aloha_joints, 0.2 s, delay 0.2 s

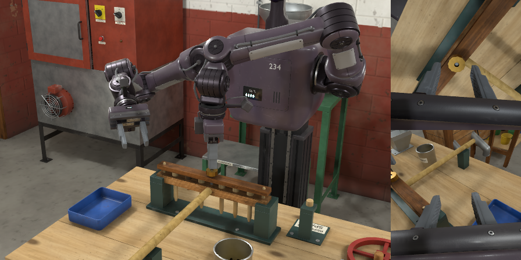R joints -2 60 19 126 -58 3 -108, 501 -219 1053, 63 64 -44, 71 -70 0, 48. L joints 131 7 -118 92 -67 40 -66, 470 0 1039, 0 1 -100, 85 52 0, 47. Torso joints 688. Base. Camera 1561 558 1631, -81 -45 -38, -49 87 0
[2.286, 0.119, -2.055, 1.600, -1.174, 0.699, -1.146, 0.42, -0.035, 1.049, 0.326, 2.197, -1.016, 0.051, -1.891, 0.44, 0.688, 0.000, 0.000, 0.000]

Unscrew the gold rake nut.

[2.250, 0.117, -2.088, 1.624, -1.113, 0.652, -1.260, 0.42, -0.036, 1.049, 0.326, 2.196, -1.016, 0.052, -1.892, 0.44, 0.688, 0.000, 0.000, 0.000]
